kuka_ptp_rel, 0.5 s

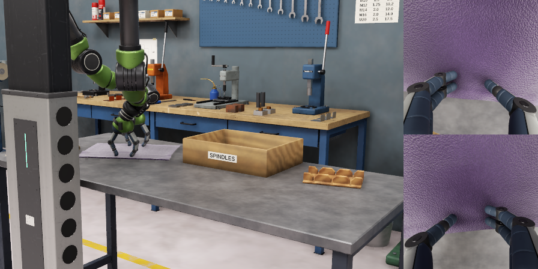R joints -39 0 78 40 -74 89, 330 65 19, 1 -2 -100, 49 -87 2, 50, tips 0 -34 145, 12 33 147, -12 33 147. L joints -13 21 50 -28 -98 -45, 517 172 19, 2 -2 -100, -49 87 -3, 49, tips 0 34 145, 12 -33 147, -12 -32 147. Torso joints 839. Base. Camera -1140 -1418 458, 79 58 -17, 59 -80 0

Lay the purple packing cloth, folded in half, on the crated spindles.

R: PTP_REL {A1 0.06, A2 0.08, A3 -0.07, A4 0.01, A5 -0.07, A6 -0.02}
R: GRIP(41.0)
R: SET_thumb({thumb_x 0.0, thumb_y 4.5, thumb_z 0.8})
R: SET_index({index_x 0.0, index_y -4.7, index_z -0.1})
R: SET_middle({middle_x 0.0, middle_y -4.8, middle_z 0.0})
L: PTP_REL {A1 0.03, A2 0.13, A3 -0.19, A4 0.00, A5 0.04, A6 -0.01}
L: GRIP(39.2)
L: SET_thumb({thumb_x 0.0, thumb_y -5.8, thumb_z -0.7})
L: SET_index({index_x 0.0, index_y 4.7, index_z 0.0})
L: SET_middle({middle_x 0.0, middle_y 5.4, middle_z -0.2})
